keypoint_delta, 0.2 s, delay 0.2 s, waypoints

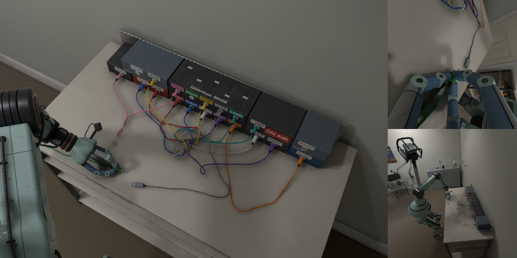R -249 1023 465, 80 53 -27, -3 -43 -90, 9, tips 0 -12 146, 12 7 146, -11 7 146. Base. Camera 1046, 1 86 52, 100 -2 0

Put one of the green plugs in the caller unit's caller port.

R494484502500496492501504509t500502499i495497498m503498498 B500500500
